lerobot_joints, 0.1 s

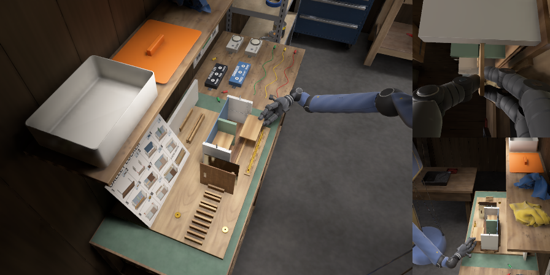R joints 45 52 -86 39 55 76 -74, 843 -571 115, 43 90 -5, -4 -3 -100, 0, tips 0 -11 176, 15 11 177, -15 12 177. Torso joints 901. Base. Camera 615 493 1332, 28 -54 -79, -89 -45 -1
{"j1.pos": 45.1, "j2.pos": 52.4, "j3.pos": -85.5, "j4.pos": 39.5, "j5.pos": 54.9, "j6.pos": 75.8, "j7.pos": -74.0, "grip.pos": 0, "thumb_x.pos": 0.0, "thumb_y.pos": -10.6, "thumb_z.pos": 175.9, "index_x.pos": 15.2, "index_y.pos": 10.9, "index_z.pos": 177.3, "middle_x.pos": -15.2, "middle_y.pos": 12.1, "middle_z.pos": 177.4, "t1.pos": 901.5, "forward.pos": 0.0, "left.pos": 0.0, "turn_left.pos": 0.0}

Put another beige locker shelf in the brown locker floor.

{"j1.pos": 45.2, "j2.pos": 51.5, "j3.pos": -84.6, "j4.pos": 38.1, "j5.pos": 54.2, "j6.pos": 76.6, "j7.pos": -74.2, "grip.pos": 0, "thumb_x.pos": 0.0, "thumb_y.pos": 14.7, "thumb_z.pos": 162.4, "index_x.pos": 15.2, "index_y.pos": -8.6, "index_z.pos": 168.0, "middle_x.pos": -15.2, "middle_y.pos": -8.1, "middle_z.pos": 168.1, "t1.pos": 901.5, "forward.pos": 0.0, "left.pos": 0.0, "turn_left.pos": 0.0}
